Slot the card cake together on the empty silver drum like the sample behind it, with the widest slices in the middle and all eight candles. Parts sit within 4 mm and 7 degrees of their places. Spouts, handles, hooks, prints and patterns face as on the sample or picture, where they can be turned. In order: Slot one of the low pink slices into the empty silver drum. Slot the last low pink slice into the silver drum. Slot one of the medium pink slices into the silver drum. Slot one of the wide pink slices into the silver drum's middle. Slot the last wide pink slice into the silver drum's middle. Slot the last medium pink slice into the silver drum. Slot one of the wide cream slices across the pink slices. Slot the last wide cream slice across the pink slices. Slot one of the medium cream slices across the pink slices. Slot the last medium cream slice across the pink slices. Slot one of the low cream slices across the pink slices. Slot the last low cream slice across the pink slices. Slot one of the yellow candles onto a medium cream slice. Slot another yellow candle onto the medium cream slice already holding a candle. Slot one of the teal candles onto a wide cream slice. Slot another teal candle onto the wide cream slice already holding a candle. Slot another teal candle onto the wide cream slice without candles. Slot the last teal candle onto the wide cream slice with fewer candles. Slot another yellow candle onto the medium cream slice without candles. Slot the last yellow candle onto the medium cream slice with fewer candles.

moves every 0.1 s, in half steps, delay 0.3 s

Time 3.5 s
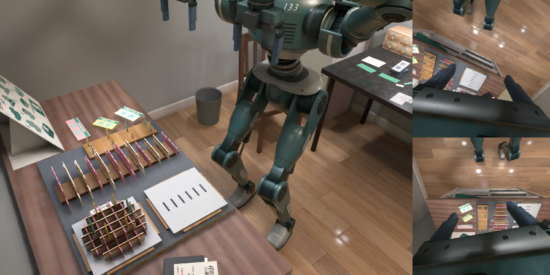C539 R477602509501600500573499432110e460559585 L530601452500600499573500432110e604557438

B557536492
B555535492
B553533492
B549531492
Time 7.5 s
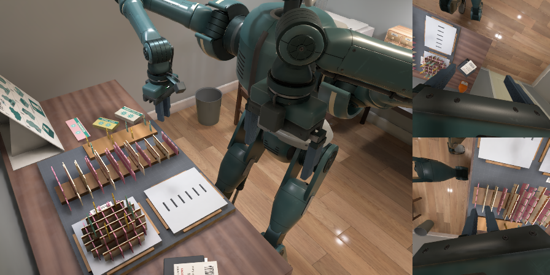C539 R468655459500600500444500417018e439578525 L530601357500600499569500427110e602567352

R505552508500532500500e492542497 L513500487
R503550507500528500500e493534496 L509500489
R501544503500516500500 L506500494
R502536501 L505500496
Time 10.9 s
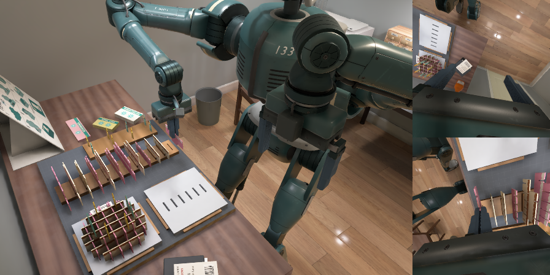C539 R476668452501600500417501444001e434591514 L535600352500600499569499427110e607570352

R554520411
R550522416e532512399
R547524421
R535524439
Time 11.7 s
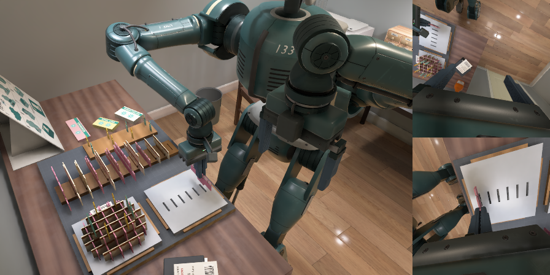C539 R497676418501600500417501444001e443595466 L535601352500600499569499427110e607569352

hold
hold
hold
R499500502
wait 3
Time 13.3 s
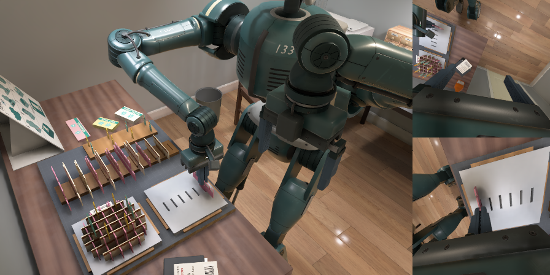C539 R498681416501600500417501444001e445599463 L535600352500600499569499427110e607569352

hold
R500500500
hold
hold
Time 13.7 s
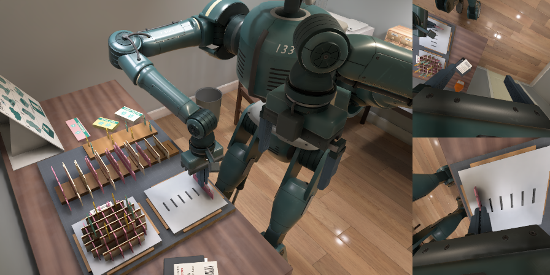C539 R498682416501600500417501444001e445600463 L535600352500600499569499427110e607569352

hold
R500500500500500500517
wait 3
R500494500
R500480500
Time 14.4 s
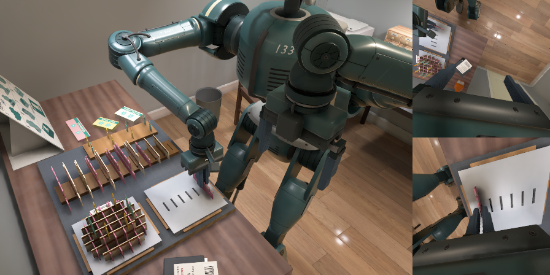C539 R498682416501600500417501444012e445600463 L535600352500600499569499427110e607569352

R499462502
R497442505499498502500
R489434510
R475446517500500500500
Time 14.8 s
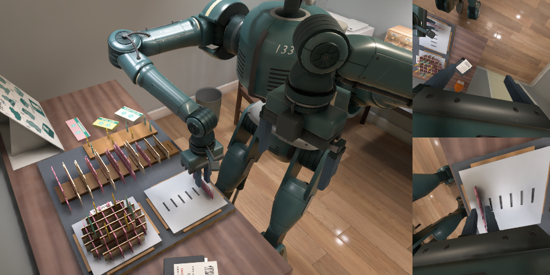C539 R498680416501600500417501444018e445599464 L535600352500600499569499427110e607569352

R455466528
R436486544
R421500556
R414506559e473496597
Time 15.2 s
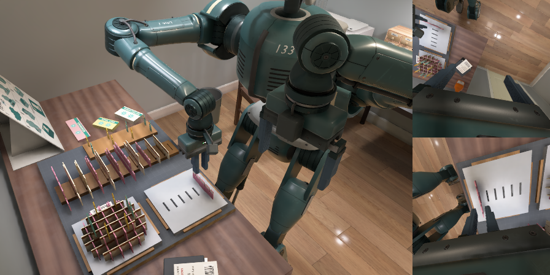C539 R495668419501600499417500444018e442592469 L535600352500600499569499427110e607569352

R412506557502500501500
R414506559
R413506560
R412504557
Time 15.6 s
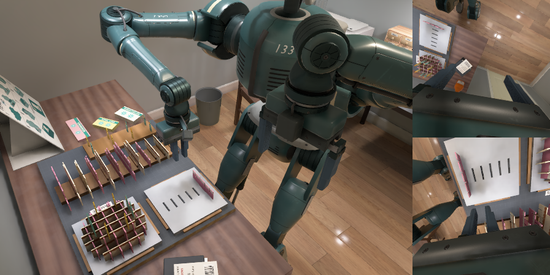C539 R479667429501600499417500444018e435590488 L535600352500600499569499427110e607569352

R420510553503500499500
R437526542
R458540528
R479548515
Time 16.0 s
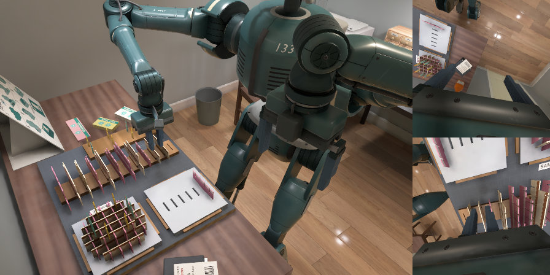C539 R460668442501600499417500444018e434592510 L535601352500600499569499427110e607569352

R491550506
R497542501e498508489
R501530498
R501512498
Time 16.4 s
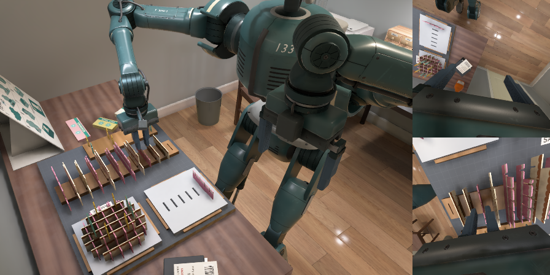C539 R450675449501600500418501443018e434596518 L535600352500600499569499427110e607569352

hold
R500500500
hold
hold
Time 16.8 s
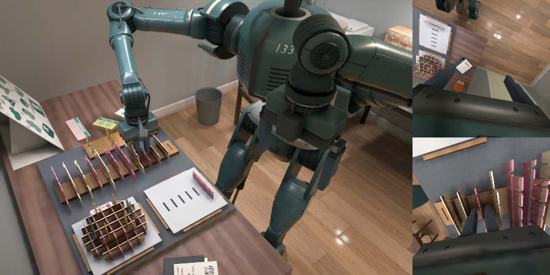C539 R450682449501600501417501444018e434597516 L535601352500600499569499427110e607569352

hold
R501500498
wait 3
R500500500500500500481
hold
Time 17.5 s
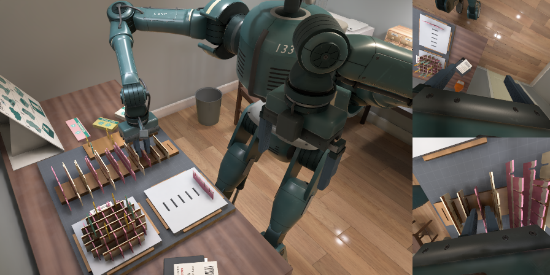C539 R450682449501600501417501444018e434597516 L535600352500600499569499427110e607569352

hold
hold
R500494500
R500480500
R501464498
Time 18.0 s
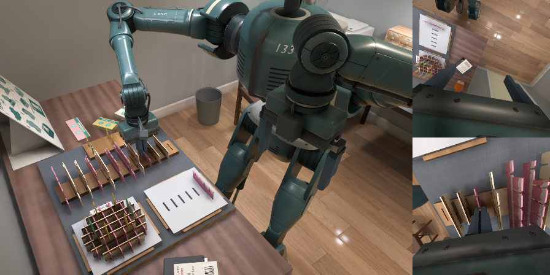C539 R450682449501600500417501444002e434597516 L535601352500600499569499427110e607569352

R503450495
R508444481
R519450460
R529468438
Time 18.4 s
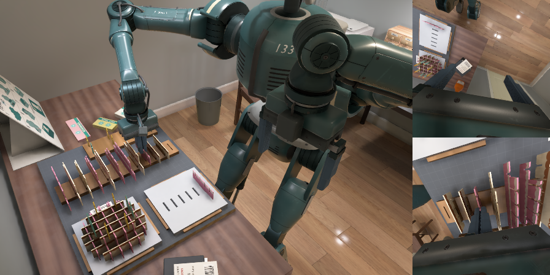C539 R450678448501600500417501444001e434596517 L535600352500600499569499427110e607569352

R536488419
R541504408e502496394
R545514405e511502388
R543520404497500501500e518510392
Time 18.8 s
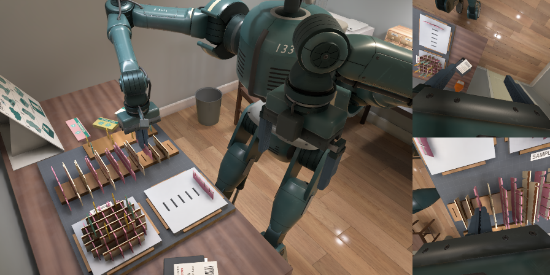C539 R454668440501600501418501443001e434592510 L535600352500600499569499427110e607569352

R542522406
R541522408
R540524414
R534524429
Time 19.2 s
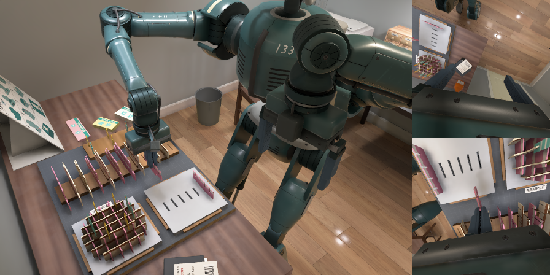C539 R463670420501600501417501444001e436592486 L535600352500600499569499427110e607569352

R521524454
R507518478
R502510494
hold
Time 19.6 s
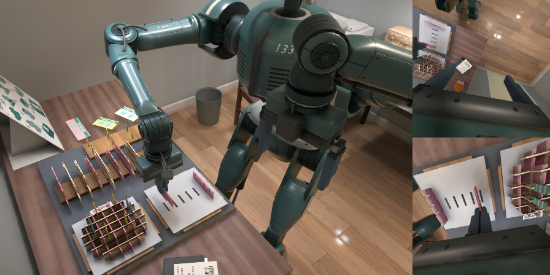C539 R472675402501600501417501444001e443597467 L535601352500600499569499427110e607569352

hold
R499504502
R499508502501502503500
R499514502
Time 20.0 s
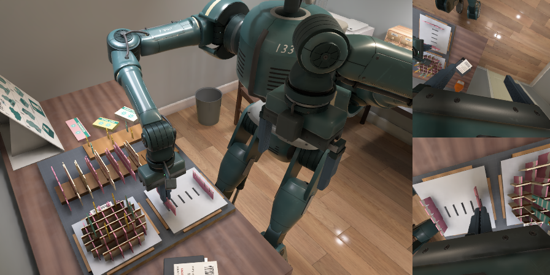C539 R473678399501600500417500444001e444599465 L535600352500600499569499427110e607569352

R500514500500500500500
R500514500
R500512500
R500512500
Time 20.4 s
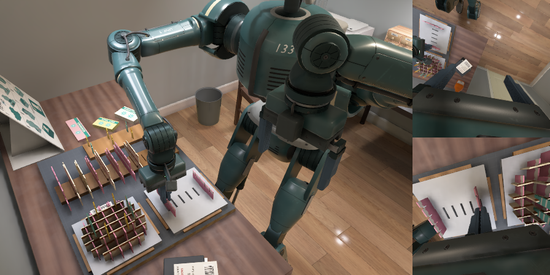C539 R473680399500600500417500444001e444600464 L535600352500600499569499427110e607569352

R500512500
hold
hold
R500500500
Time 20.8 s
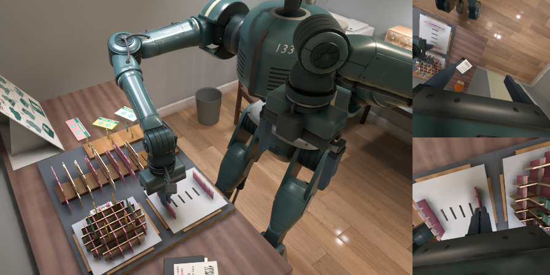C539 R473682399500600500417500444001e444601464 L535600352500600499569499427110e607569352

hold
hold
hold
R500500500500500500517
hold
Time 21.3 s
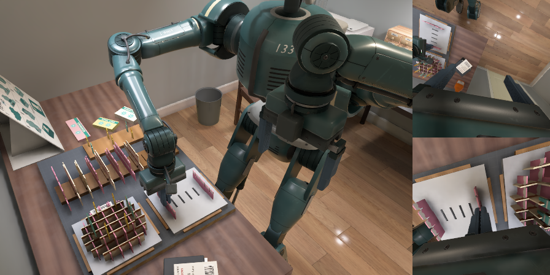C539 R473682399500600500417500444001e444601464 L535601352500600499569499427110e607569352

hold
hold
hold
hold
R500494500
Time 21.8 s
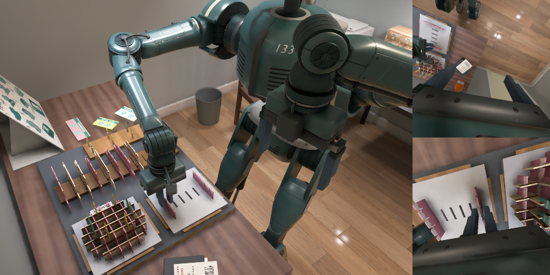C539 R473682399500600500417500444018e444601464 L535600352500600499569499427110e607569352

R500480500
R499462502
R498440503
R489432510
R474440521
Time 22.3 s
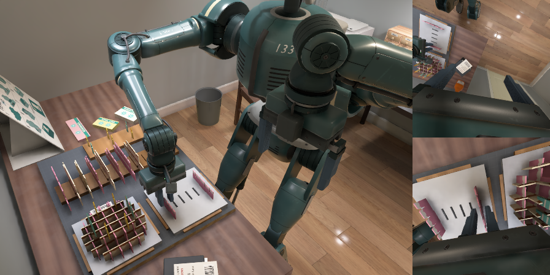C539 R473680399500600500417500444018e444600464 L535600352500600499569499427110e607569352

R457458536
R437474552
R425484561
R420488567
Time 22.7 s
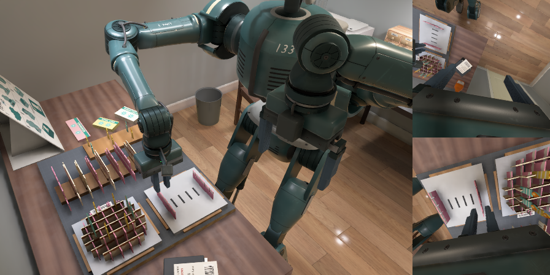C539 R470668401500600500417500444018e442594469 L535601352500600499569499427110e607569352

R419488569e481490581
R417488568
R419488566
R425492563
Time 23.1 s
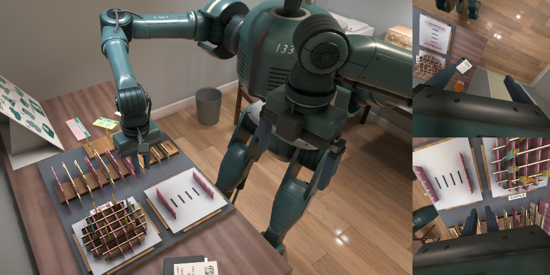C539 R455663414500600500417500444018e436591485 L535601352500600499569499427110e607569352

R436502554
R450524539
R468544527
R484554513
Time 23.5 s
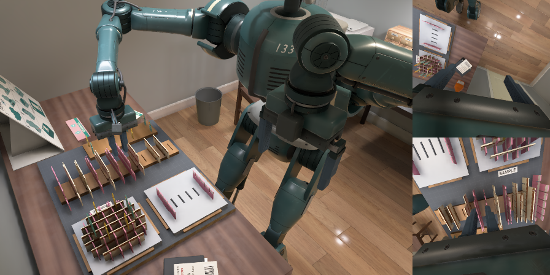C539 R437661428500600500417500444018e434591502 L535600352500600499569499427110e607569352

R495552504
R498544499
R500530500
R500514500e500498493
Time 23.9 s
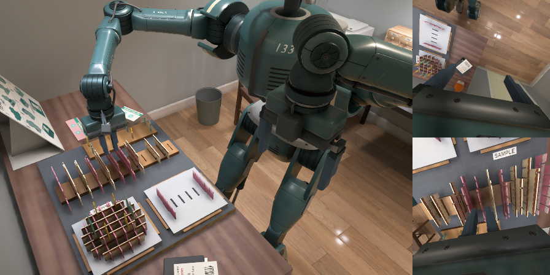C539 R430668435500600500417500444018e433595508 L535600352500600499569499427110e607569352

hold
hold
hold
R500498500500500500481
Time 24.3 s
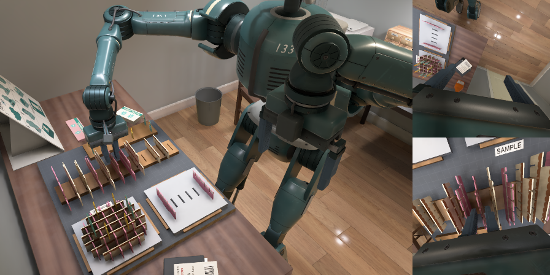C539 R430675435500600500417500444018e433597507 L535600352500600499569499427110e607569352

hold
hold
hold
hold
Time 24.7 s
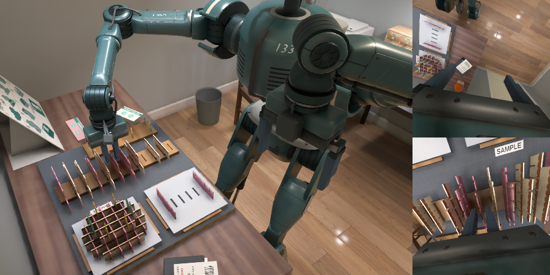C539 R430675435500600500417500444014e433596506 L535601352500600499569499427110e607569352

hold
R500496500
R500482500
R501464498
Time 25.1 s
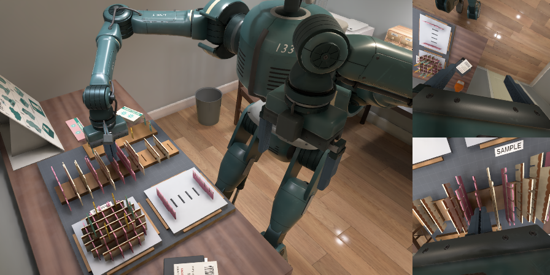C539 R430675435500600500417500444002e433596506 L535600352500600499569499427110e607569352

R503442499
R510428499
R522420493
R539428487
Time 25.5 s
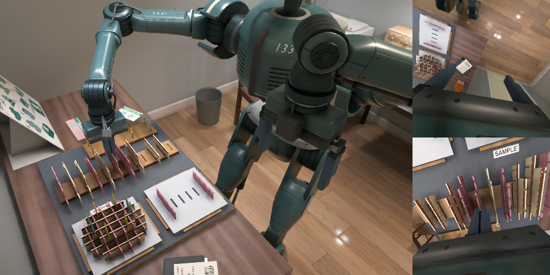C539 R430670435500600500417500444002e433595507 L535600352500600499569499427110e607569352

R558448481
R574476474
R585502469e502488456
R590520468e503492447
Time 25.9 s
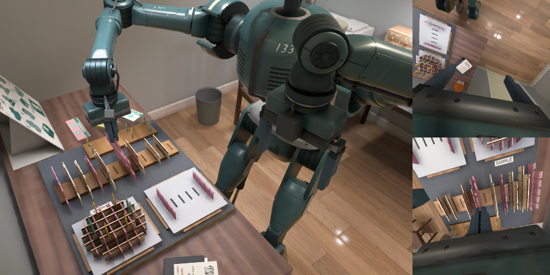C539 R436654433500600500417500444002e434589508 L535600352500600499569499427110e607569352

R593530467
R593532467
R593534467
R590532468
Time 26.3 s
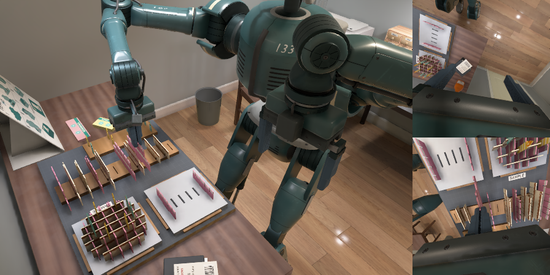C539 R455655426500600500417500444002e434586499 L535600352500600499569499427110e607569352

R593534467
R589534470
R583534471e529512426
R569532475
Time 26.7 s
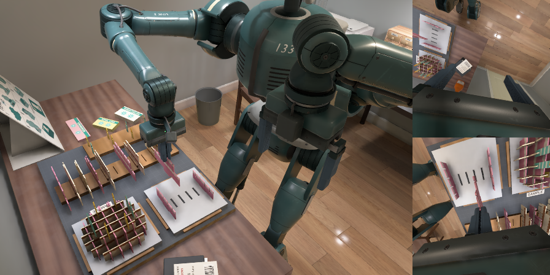C539 R475662419500600500417500444002e437589484 L535600352500600499569499427110e607569352

R544528483
R522522493
R507510497
R500502500500498500500
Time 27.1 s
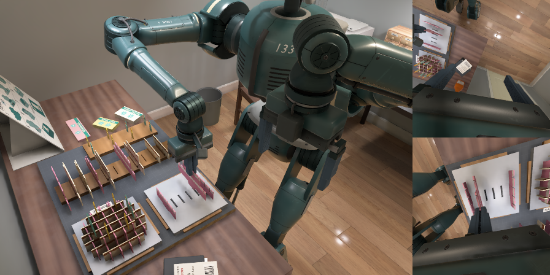C539 R491669414500600501417500444002e443592468 L535601352500600499569499427110e607569352

R500500500
hold
hold
R500504500
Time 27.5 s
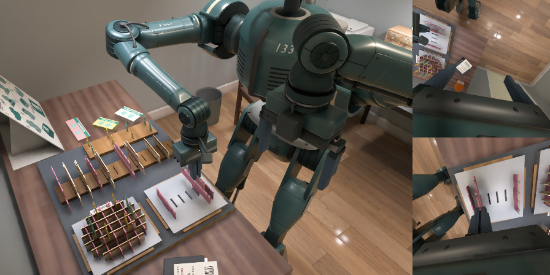C539 R493671413500600500418500443002e444593465 L535600352500600499569499427110e607569352

R500508500499502497500
R497514501
R497514501500500500500
R500512500
R503512499
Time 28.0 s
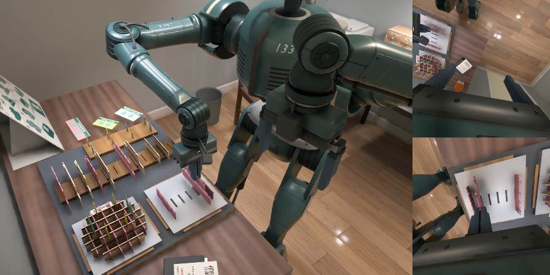C539 R493672413501600500417501444002e444594466 L535600352500600499569499427110e607569352

R500512500
R500510500
hold
hold
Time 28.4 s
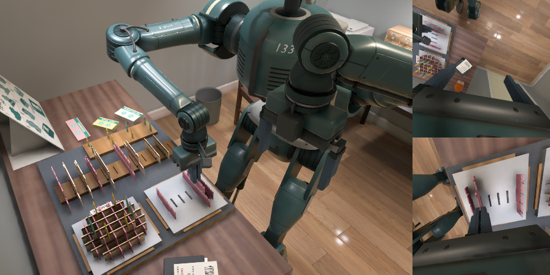C539 R493675413501600500417501444002e444596465 L535600352500600499569499427110e607569352

hold
R500500500
hold
hold
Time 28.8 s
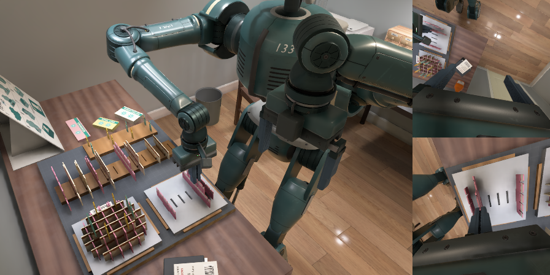C539 R493675413501600500417501444002e444596465 L535600352500600499569499427110e607569352

hold
R500500500500500500516
hold
hold
hold
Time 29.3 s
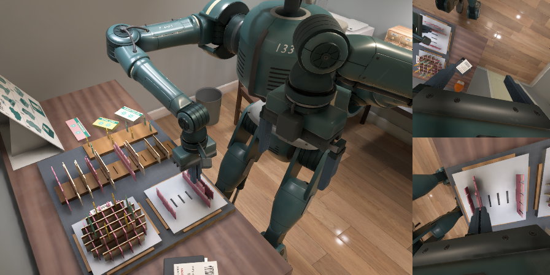C539 R493675413501600500417501444002e444596465 L535600352500600499569499427110e607569352

R500496500
R500482500
R499464502
R495440504
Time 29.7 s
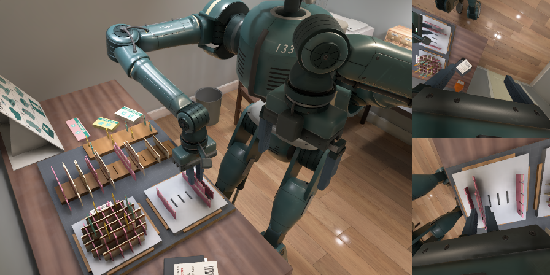C539 R493675413501600500417501444018e444596465 L535600352500600499569499427110e607569352

R487424506
R471428515
R450444525
R425468535
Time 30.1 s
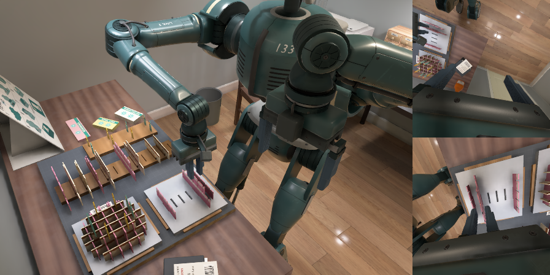C539 R492667413501600500417501444018e443592467 L535600352500600499569499427110e607569352

R411488542
R403500546e475500589
R400504547
R397506548
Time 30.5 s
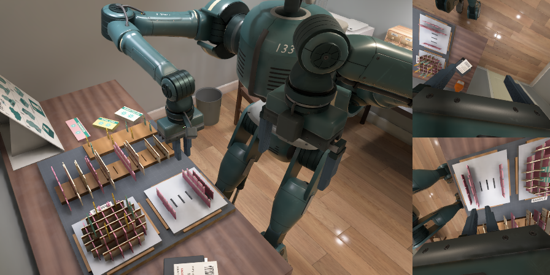C539 R482655418501600500417501444018e439586479 L535600352500600499569500427110e607569352

R400508547
R400510547
R407518544
R425538535
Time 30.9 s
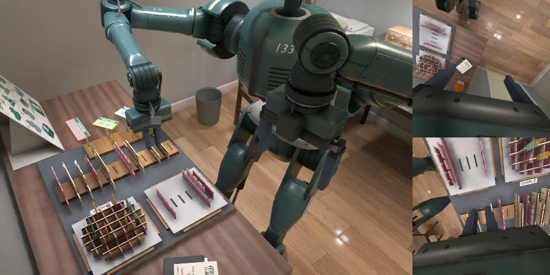C539 R460655428501600500417501444018e434587498 L535600352500600499569500427110e607569352

R446556524e500516522
R467564514
R485560505
R497548501
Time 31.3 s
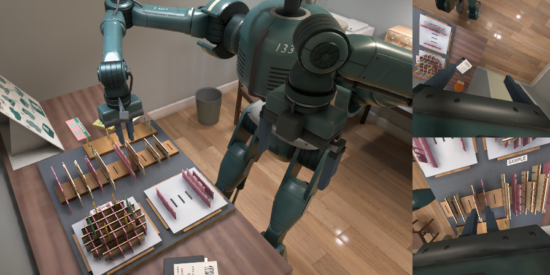C539 R441660437501600500417501444018e434592511 L535600352500600499569499427110e607569352

R500536500
R501518498
hold
hold
